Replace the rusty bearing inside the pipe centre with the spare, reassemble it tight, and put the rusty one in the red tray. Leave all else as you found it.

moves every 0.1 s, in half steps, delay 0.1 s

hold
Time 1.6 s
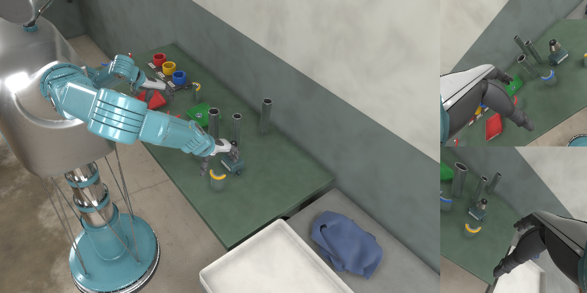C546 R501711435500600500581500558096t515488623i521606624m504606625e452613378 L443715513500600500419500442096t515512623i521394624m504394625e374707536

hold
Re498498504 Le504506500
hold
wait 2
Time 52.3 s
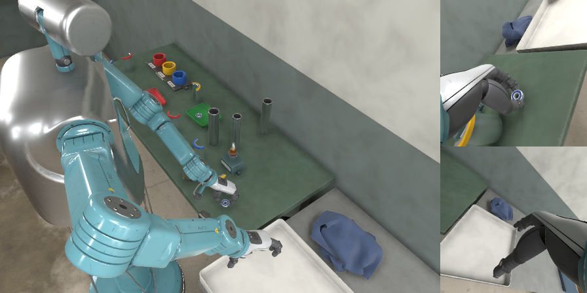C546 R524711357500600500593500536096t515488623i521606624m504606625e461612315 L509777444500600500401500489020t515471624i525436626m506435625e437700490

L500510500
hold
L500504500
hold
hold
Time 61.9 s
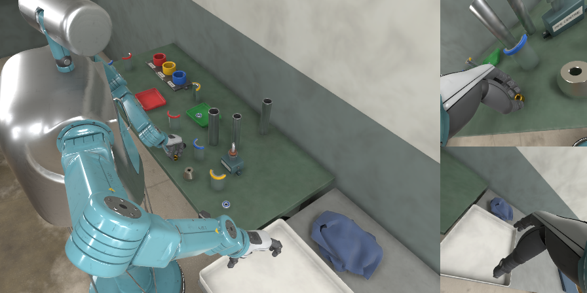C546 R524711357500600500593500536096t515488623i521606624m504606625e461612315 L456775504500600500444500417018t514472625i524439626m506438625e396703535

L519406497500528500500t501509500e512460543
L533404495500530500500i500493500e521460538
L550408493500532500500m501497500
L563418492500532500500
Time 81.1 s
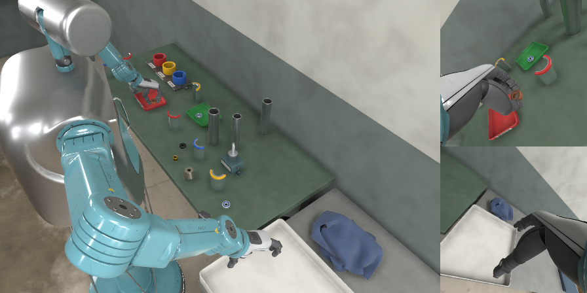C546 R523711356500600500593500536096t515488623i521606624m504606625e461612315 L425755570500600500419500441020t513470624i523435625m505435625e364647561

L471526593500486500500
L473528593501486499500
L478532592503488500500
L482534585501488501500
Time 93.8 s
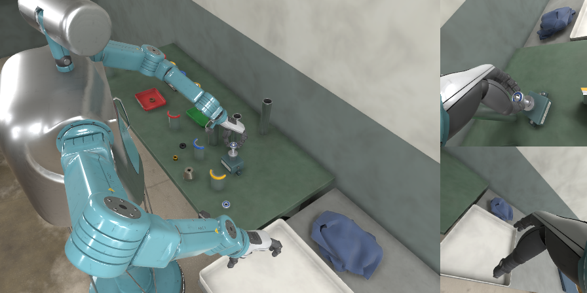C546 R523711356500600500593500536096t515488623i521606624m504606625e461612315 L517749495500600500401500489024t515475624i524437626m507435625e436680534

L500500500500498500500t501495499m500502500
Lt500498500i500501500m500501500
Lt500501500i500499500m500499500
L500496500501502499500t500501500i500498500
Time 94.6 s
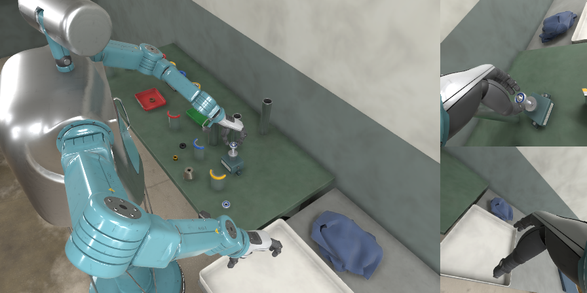C546 R523711356500600500593500536096t515488623i521606624m504606625e461612315 L516745495506600501401506490030t515478625i524433626m507432625e434680536

hold
hold
L500500500t500495500i499504500m500502501
Lt500493500i499506500m500508501
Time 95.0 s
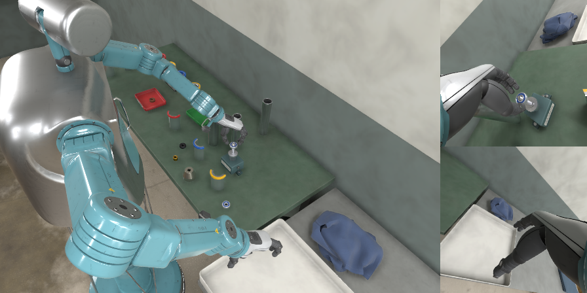C546 R523711356500600500593500536096t515488623i521606624m504606625e461612315 L516745495506600501401506489033t515477625i524430626m507430625e434680537

Lt500493500i500506500m500510500
Lt500494500i500506500m500506500
Lt500495500i500506500m500504500
Lt500498500i500502500m500501500
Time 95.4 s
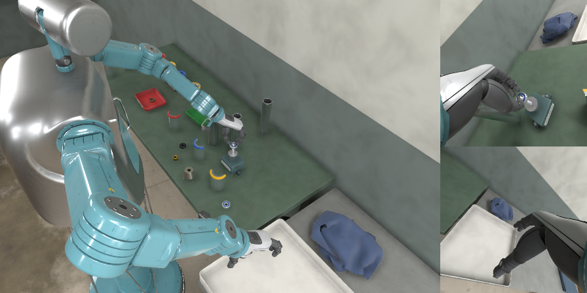C546 R524711356500600500593500536096t515488623i521606624m504606625e461612315 L516745495506600501401506489018t515470625i524436626m507438626e434680537

Lt501496499i500503499m500504499
Lt500498500i500501500m500501500
Li500501500
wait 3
L500506500
L500512500
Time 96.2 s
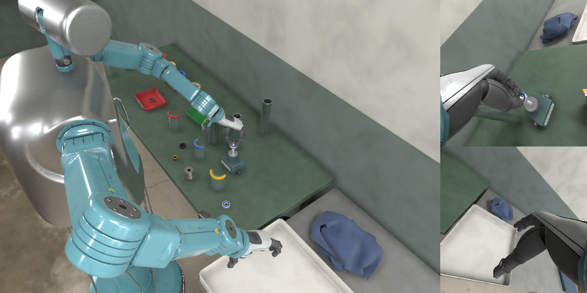C546 R523711356500600500593500536096t515488623i521606624m504606625e461612315 L516745495506600501401506489012t515467625i524440626m507440626e434680537

L500516500
L499516501
L497522500
L497526500
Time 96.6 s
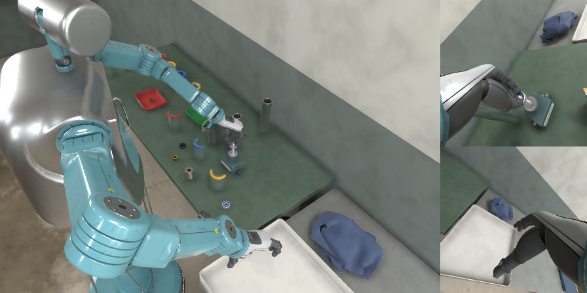C546 R523711356500600500593500536096t515488623i521606624m504606625e461612315 L517747495506600501401507489011t515467625i524440626m507441625e434681536

L497528500m500498501
L497528500
hold
Lt502499500
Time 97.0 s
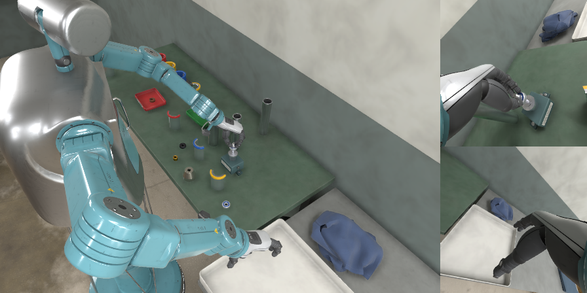C546 R523711356500600500593500536096t515488623i521606624m504606625e461613315 L517750495507600501401507489011t514467625i524440625m507441625e433682535

Lt502499499m500497501
hold
hold
L497520500i500501500
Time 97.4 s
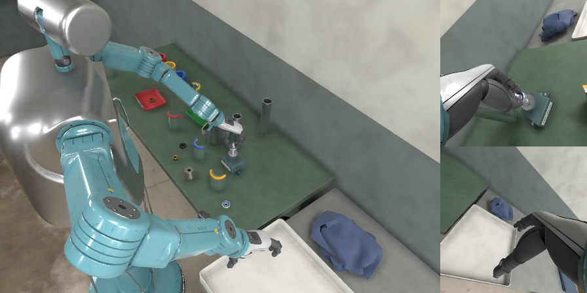C546 R523711356500600500593500536096t515488623i521606624m504606625e461613315 L516750495506600501401507489011t515466624i524440626m506441625e433682535

L497528500e500506494
L497532500t501498500i500502499m500500501e502508493
L497532500t501494498i499504498m500503499e499510490
L496534498t502490497i499506498m500505498e498512489
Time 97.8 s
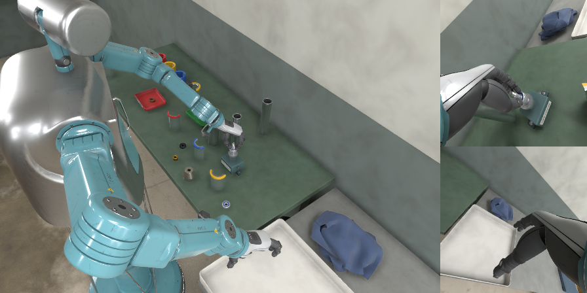C546 R523711356500600500593500536096t515488623i521606624m504606625e461612315 L517753495507600501401507489011t515467624i524440625m506441625e434683534

L496534501
L496532501498500504500
L496530501500500506500
L494530503501500499500
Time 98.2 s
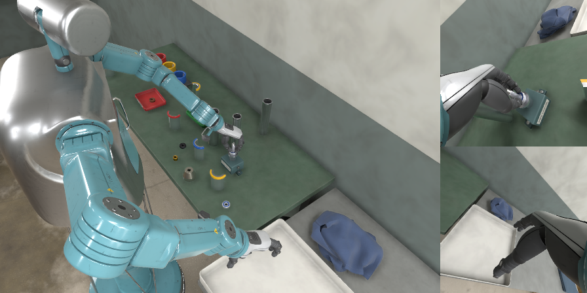C546 R523711356500600500593500536096t515488623i521606624m504606625e461612315 L516756495506600500401506490008t514465623i524440625m506444623e434684533

L493530501502500493500
L493530501500500494500
hold
hold
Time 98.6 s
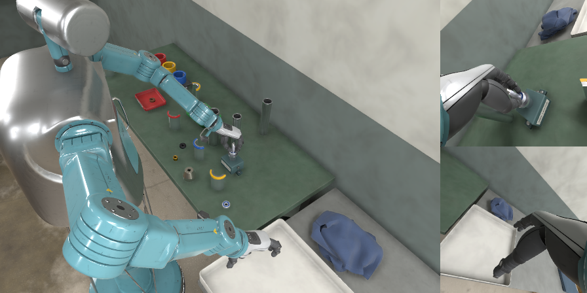C546 R523711356500600500593500536096t515488623i521606624m504606625e461613315 L516756495510600501401510490008t514464623i524439626m506444623e432685533

L500520503501500504500
L503510503500500508500
L504500502498500513500
L504488502499500514500
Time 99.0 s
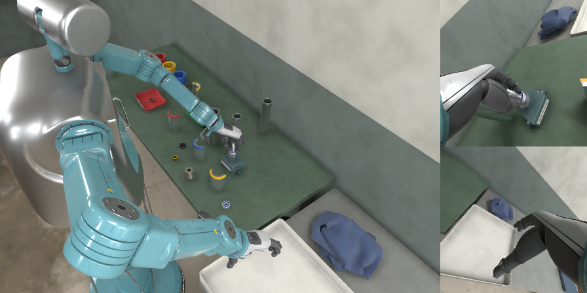C546 R523711356500600500593500536096t515488623i521606624m504606625e461613315 L516756495507600501401507490008t514465623i524439625m506444623e433685533

L503466500500500508500
L503448500500500503500t501493498
L503438500t500499500i500500501m500499501e507468520
L503440500t499499500i500499500e505468520
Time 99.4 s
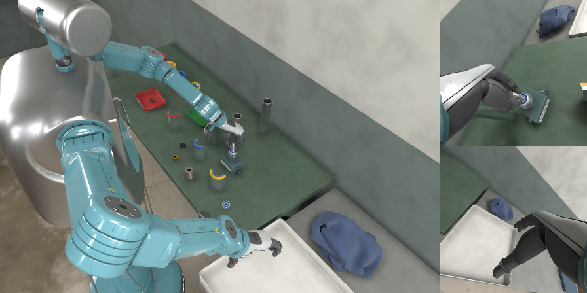C546 R523711356500600500593500536096t515488623i521606624m504606625e461612315 L516750495500600500401500489004t516463623i523443624m506444623e435681534

L503458500i500499500m500498501e504478513
L501480501t499505502i500497501m500496502
hold
Lt500504501m500498501
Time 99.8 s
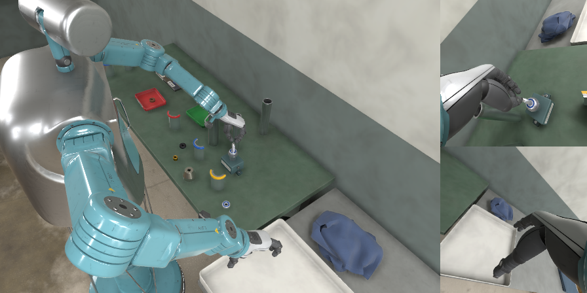C546 R524711356500600500593500536096t515488623i521606624m504606625e461612315 L517742495500600500401500489005t515463623i523443625m506442625e436676537

Lm500499500
L500500500
L497498500500498500500t500502500i500498500m500498500
L482492495500492500500t500507500i500492500m500492500
L462488488500486500500t500510500i500490500m500490500
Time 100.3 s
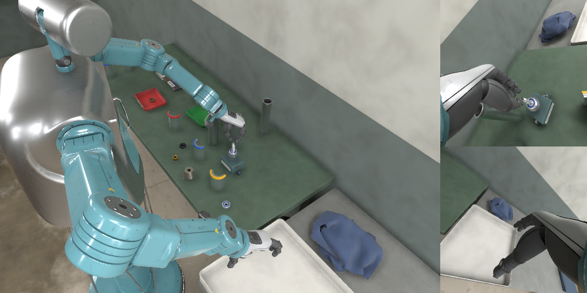C546 R524711356500600500593500536096t515488623i521606624m504606625e461612315 L516741495500600500401500488013t515467624i523439626m506439625e436676538

L436492485500478500500
L417500485500470500500
L407508489500468500500e467524511
L404514495500468500500e465524509
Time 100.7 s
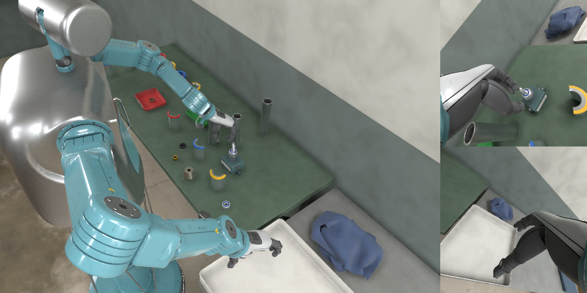C546 R523711356500600500593500536096t515488623i521606624m504606625e461612315 L504739492500600500404500474031t515476624i523430626m507430625e431679540

L405520502501466501500
L406526509500466503500
L407530516500468503500
L411534523501468501500
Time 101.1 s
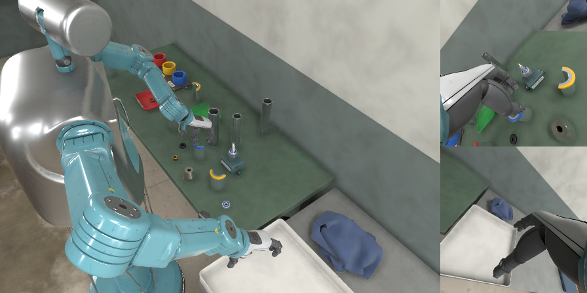C546 R523711356500600500593500536096t515488623i521606624m504606625e461612315 L484743493500600500413500451032t515477624i523430626m507430626e422685542

L415542531500466500500e449520508
L420548534500466500500
L431556534501468501500
L443564532501468501500
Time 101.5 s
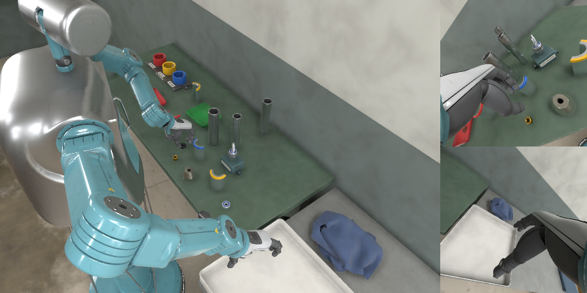C546 R523711356500600500593500536096t515488623i521606624m504606625e461612315 L465752499501600500428500431032t515477624i523430626m507430626e411690544

L462562523500472500500
L479556513500480500500
L494542505500490500500
L499532501e505506493
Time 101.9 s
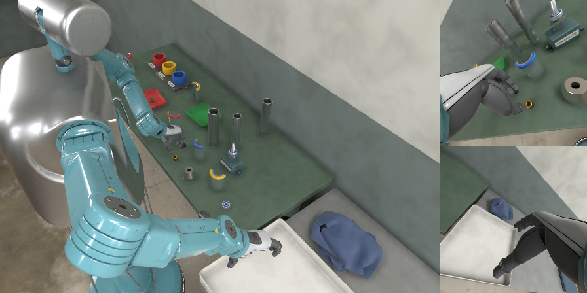C546 R523711356500600500593500536096t515488623i521606624m504606625e461612315 L456766504500600500444500417032t515477624i523430626m507430626e403696541

L500520500
L500510500
hold
hold
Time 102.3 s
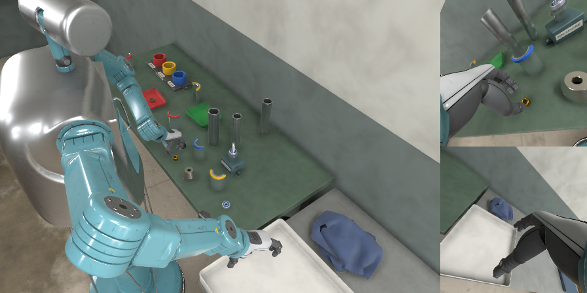C546 R523711357500600500593500536096t515488623i521606624m504606625e461612315 L456769504500600500444500417032t515477624i523430626m507430626e404696540

hold
L499516499
L496532498
L497540500
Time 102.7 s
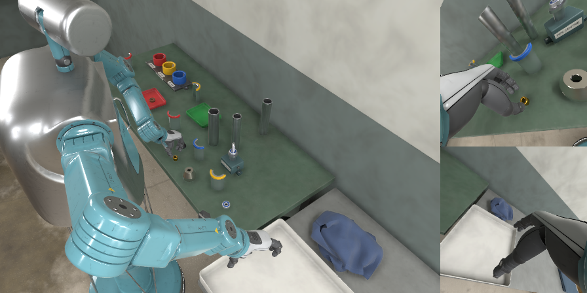C546 R523711356500600500593500536096t515488623i521606624m504606625e461612315 L456772504500600500444500417032t515477624i523430626m507430626e404697540

L500538500
L500526500
L500512500
L500504500
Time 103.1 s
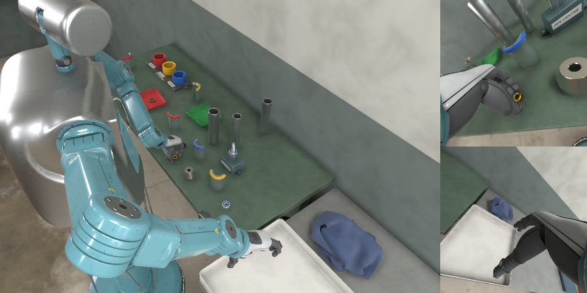C546 R523711356500600500593500536096t515488623i521606624m504606625e461612315 L456778504500600500444500417032t515477624i523430626m507430626e404699537

hold
hold
L500502500t500497501i500505500m500503500
L500504500t500495501i500507500m500506500
Lt500495500
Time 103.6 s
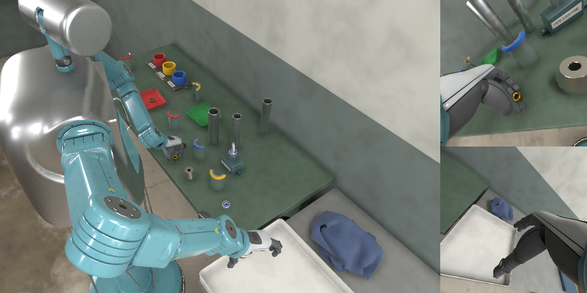C546 R523711356500600500593500536096t515488623i521606624m504606625e461612315 L456779504500600500444500417027t514475625i523434626m507432626e404699537

Lt501493500i500507500m500506500
Lt501493499i500507499m500506499
Li500507500m500506500
Lt500493500i500507500m500505500
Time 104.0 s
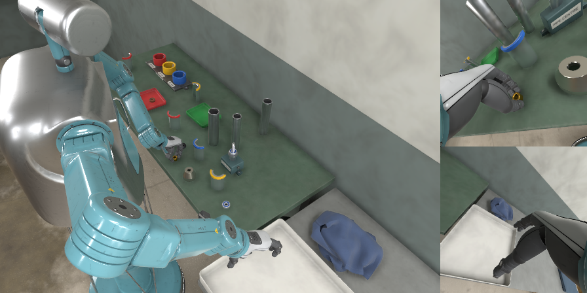C546 R523711356500600500593500536096t515488623i521606624m504606625e461612315 L456779503500600500444500417016t515471625i524441626m507439625e403699537

L500500503t500498499i500502499m499500500
L500484500t501494498i500502498m500501499
L500464500t501490497i499504498m500503498
L504442499500508500500t501489497i499505498e506476524
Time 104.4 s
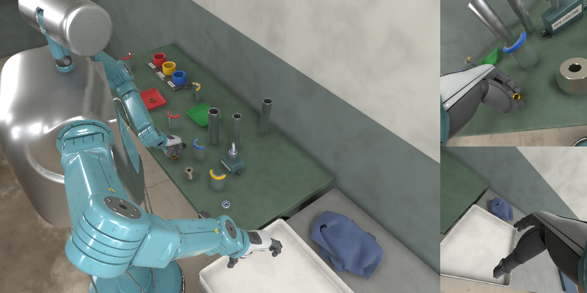C546 R524711357500600500593500536096t515488623i521606624m504606625e461612315 L456776504500600500444500417014t515470625i524442626m506440625e403699537

L509430495500518500500t501492498e510468529
L522420486501524501500e515468526
L534418478501528501500t501492498e526472520
L548420473500528500500t501491497e536472513
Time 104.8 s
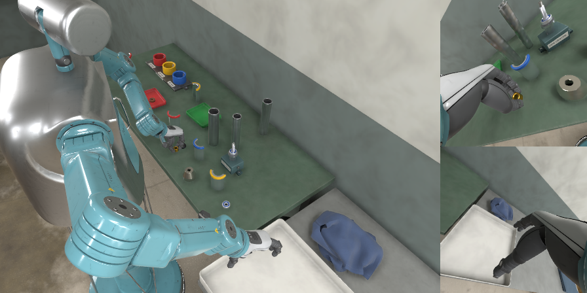C546 R523711356500600500593500536096t515488623i521606624m504606625e461613315 L460759501500600500431500427013t515469624i524442625m507440625e407692544

L558426472500528500500t502490497i498506498m500504498
L567434470500530500500t502489497
L571442471500530500500
L579448475500528500500
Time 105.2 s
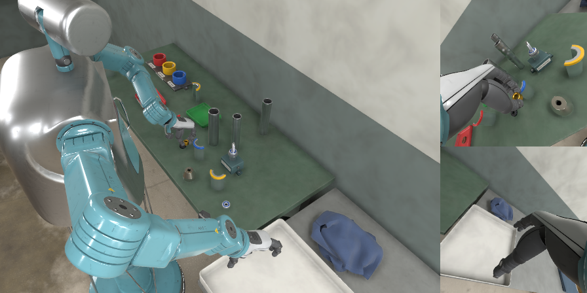C546 R523711356500600500593500536096t515488623i521606624m504606625e461612315 L472746495500600500419500442013t515469624i524442626m507440625e414688544

L583454479499528501500e554468495
L589462485500528500500e550464496
L592468493499528499500e544466493
L594474500499528499500e539468492
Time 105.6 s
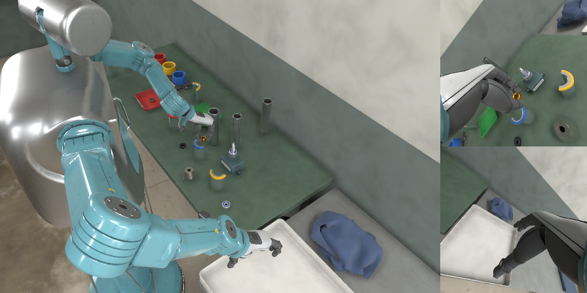C546 R524711357500600500593500536096t515488623i521606624m504606625e461612315 L490737492500600501408500460013t515469624i524442626m507440625e425681543

L595482507499528499500
L591492512500528500500
L583504517500526500500
L560518516499520499500
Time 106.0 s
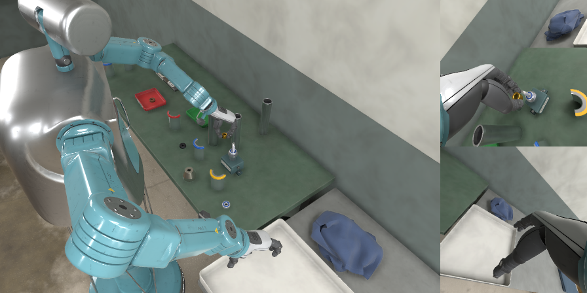C546 R523711356500600500593500536096t515488623i521606624m504606625e461613315 L510734493499600500402499480013t515469624i524442626m507440625e433675540

L536526511499514499500
L515526505499508499500
L504518502
L499510501501500499500
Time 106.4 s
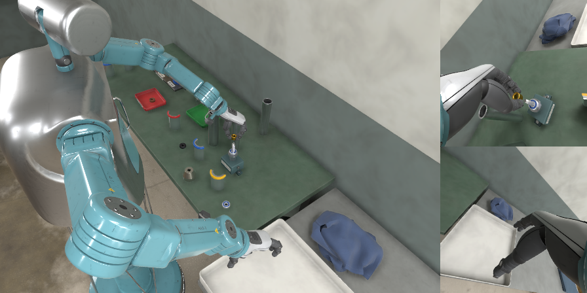C546 R523711357500600500593500536096t515488623i521606624m504606625e461613315 L517738495500600499401500489013t515469624i524442626m507440625e436675538

L499508501
hold
L500502500
hold
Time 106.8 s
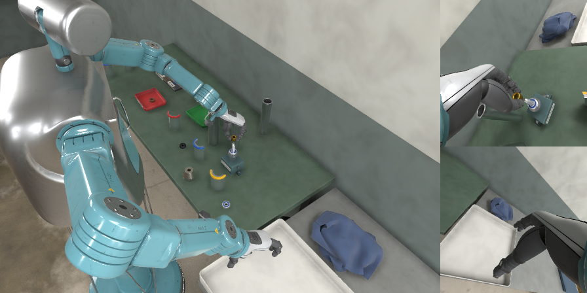C546 R523711356500600500593500536096t515488623i521606624m504606625e461612315 L517740495500600500401500489013t515469624i524442626m507440625e436676537

hold
L501514499
L501526499
L501526499
L501516499
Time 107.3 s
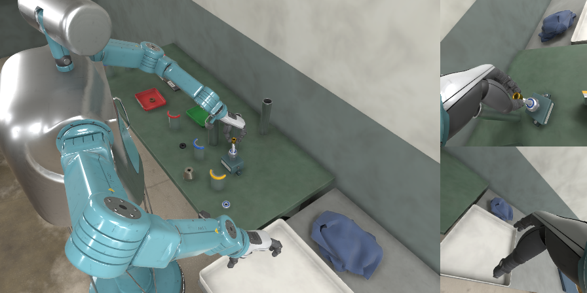C546 R523711356500600500593500536096t515488623i521606624m504606625e461612315 L517743495500600500401500489013t515469624i524442626m507440625e436678536

L500512500e504500499
L500510500
L500506500
hold
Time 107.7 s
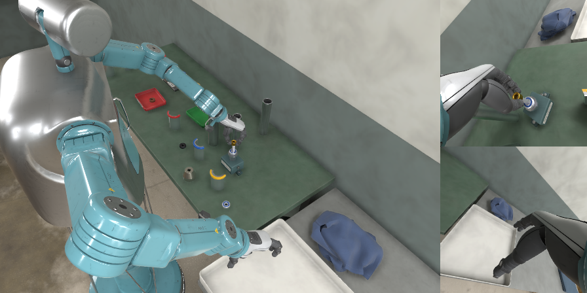C546 R523711356500600500593500536096t515488623i521606624m504606625e461612315 L517746495500600500401500489013t515469624i524442626m507440625e436678536

hold
hold
L500510500
L500522500
L500528500
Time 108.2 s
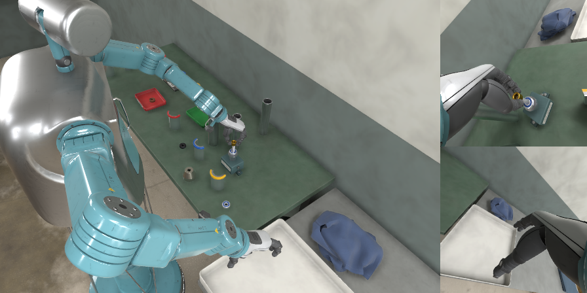C546 R523711356500600500593500536096t515488623i521606624m504606625e461612315 L517747495500600500401500489013t515469624i524442626m507440625e436679535

L500528500
L500526500
L500524500
L500520500
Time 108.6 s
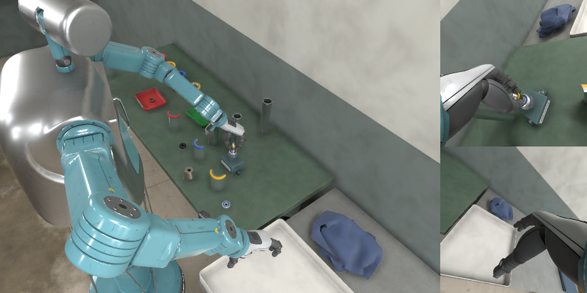C546 R523711356500600500593500536096t515488623i521606624m504606625e461612315 L517753495500600500401500489013t515469624i524442626m507441625e436682533

L500512500
L500506500
hold
hold
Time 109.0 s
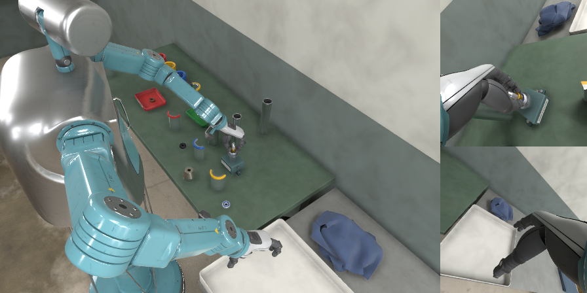C546 R523711356500600500593500536096t515488623i521606624m504606625e461612315 L517755495500600500401500489013t515469624i524442626m507441625e436683532

L500500500500498500500t501492499i499505499
L500500500500496500500t500497500i500502500m500501500
L500498500500500500500t500501500i500499500m500499500
L500494500m500498500
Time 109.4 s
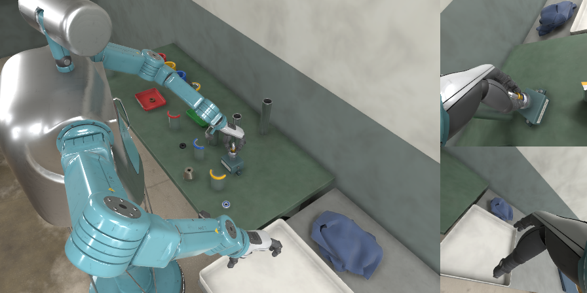C546 R523711356500600500593500536096t515488623i521606624m504606625e461612315 L517755495500600500401500488014t515470625i524442626m507440625e436683532

L501472501500502500500t500502499i500498499
L501448501i500497500m500497500
L500436500t500506500i500492500m500494500e504466523
L499438496t500510500i500487500m500488500
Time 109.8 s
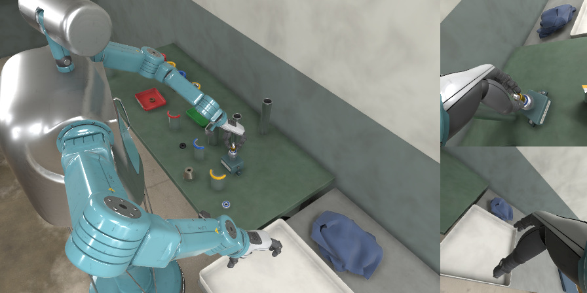C546 R524711356500600500593500536096t515488623i521606624m504606625e461612315 L517750495500600500401500489018t515472624i524439625m507438625e436681534

L495454480i500487500m500489500
L494476460m500492500
L491494433
L488506414i500499500
